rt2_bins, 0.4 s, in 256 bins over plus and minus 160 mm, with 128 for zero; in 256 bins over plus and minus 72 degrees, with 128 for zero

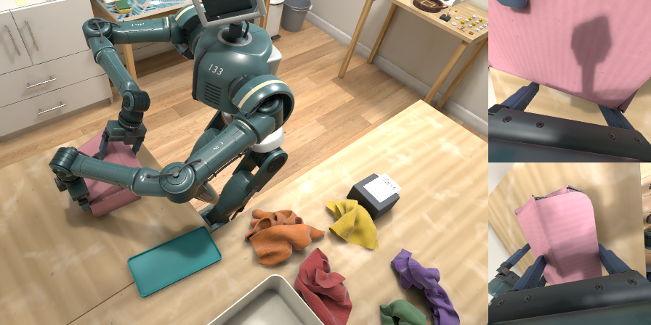R 427 -10 105, 42 1 -91, -91 -3 -42, 95. L 572 44 57, 2 -27 -96, -4 96 -27, 110. Base. Camera 529 787 985, -39 -51 -76, -86 51 10

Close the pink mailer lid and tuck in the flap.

0 143 128 135 128 124 129 71 128 128 128 128 128 128 0 128 128 128
